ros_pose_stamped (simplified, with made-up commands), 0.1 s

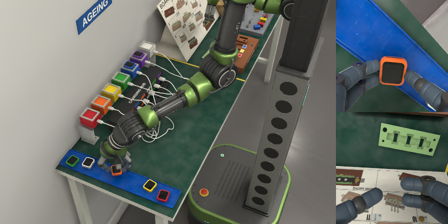R 337 -289 157, 8 1 -100, -15 99 0, 22, tips 0 -20 130, 12 19 131, -12 19 131. L 353 572 41, 4 -6 -100, 79 61 0, 33, tips 0 26 145, 12 -24 147, -12 -24 146. Base. Camera -214 1330 1292, 30 -63 -72, -90 -43 0
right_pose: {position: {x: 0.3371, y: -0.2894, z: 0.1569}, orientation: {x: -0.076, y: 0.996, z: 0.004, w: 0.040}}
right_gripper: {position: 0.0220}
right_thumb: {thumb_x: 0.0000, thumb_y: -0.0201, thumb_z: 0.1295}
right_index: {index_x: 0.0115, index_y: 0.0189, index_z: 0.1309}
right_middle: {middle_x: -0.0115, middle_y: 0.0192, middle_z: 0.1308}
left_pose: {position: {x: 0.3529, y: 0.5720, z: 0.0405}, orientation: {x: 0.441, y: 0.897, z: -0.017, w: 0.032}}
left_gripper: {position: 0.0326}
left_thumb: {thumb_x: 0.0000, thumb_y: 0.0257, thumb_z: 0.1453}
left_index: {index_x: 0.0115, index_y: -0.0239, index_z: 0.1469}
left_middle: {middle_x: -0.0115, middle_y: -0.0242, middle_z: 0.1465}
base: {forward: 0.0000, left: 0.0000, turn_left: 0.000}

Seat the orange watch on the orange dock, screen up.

right_pose: {position: {x: 0.3369, y: -0.2898, z: 0.1569}, orientation: {x: -0.076, y: 0.996, z: 0.004, w: 0.040}}
right_gripper: {position: 0.0216}
right_thumb: {thumb_x: 0.0000, thumb_y: -0.0203, thumb_z: 0.1296}
right_index: {index_x: 0.0115, index_y: 0.0190, index_z: 0.1308}
right_middle: {middle_x: -0.0115, middle_y: 0.0196, middle_z: 0.1310}
left_pose: {position: {x: 0.3559, y: 0.5670, z: 0.0826}, orientation: {x: 0.483, y: 0.875, z: -0.018, w: 0.031}}
left_gripper: {position: 0.0179}
left_thumb: {thumb_x: 0.0000, thumb_y: 0.0199, thumb_z: 0.1440}
left_index: {index_x: 0.0115, index_y: -0.0187, index_z: 0.1456}
left_middle: {middle_x: -0.0115, middle_y: -0.0202, middle_z: 0.1455}
base: {forward: 0.0002, left: -0.0001, turn_left: 0.000}
